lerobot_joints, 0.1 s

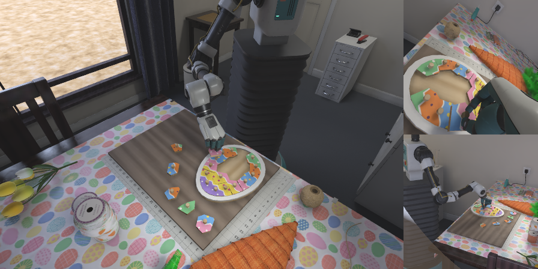R joints 6 33 101 46 -70 -20, 468 -348 98, 0 1 -100, 90 43 0, 2, tips 15 34 124, 16 57 126, 7 44 69, -10 41 62, -22 40 56. Torso joints 395. Base. Camera 1073 -475 723, -73 9 -67, 12 99 0
{"j1.pos": 6.4, "j2.pos": 32.8, "j3.pos": 101.1, "j4.pos": 46.3, "j5.pos": -69.9, "j6.pos": -19.9, "grip.pos": 2, "thumb_x.pos": 14.9, "thumb_y.pos": 33.7, "thumb_z.pos": 124.2, "index_x.pos": 15.8, "index_y.pos": 57.1, "index_z.pos": 125.7, "middle_x.pos": 6.6, "middle_y.pos": 43.6, "middle_z.pos": 69.3, "ring_x.pos": -10.2, "ring_y.pos": 41.0, "ring_z.pos": 61.6, "little_x.pos": -21.8, "little_y.pos": 40.0, "little_z.pos": 56.0, "t1.pos": 394.9, "forward.pos": 0.0, "left.pos": 0.0, "turn_left.pos": 0.0}

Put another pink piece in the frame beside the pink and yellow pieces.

{"j1.pos": 11.1, "j2.pos": 21.2, "j3.pos": 97.1, "j4.pos": 26.5, "j5.pos": -70.3, "j6.pos": -7.8, "grip.pos": 0, "thumb_x.pos": 15.3, "thumb_y.pos": 37.5, "thumb_z.pos": 123.3, "index_x.pos": 16.0, "index_y.pos": 53.1, "index_z.pos": 124.5, "middle_x.pos": 6.5, "middle_y.pos": 43.5, "middle_z.pos": 69.7, "ring_x.pos": -10.3, "ring_y.pos": 41.2, "ring_z.pos": 61.4, "little_x.pos": -21.4, "little_y.pos": 39.9, "little_z.pos": 56.0, "t1.pos": 394.9, "forward.pos": 0.1, "left.pos": 0.0, "turn_left.pos": 0.0}
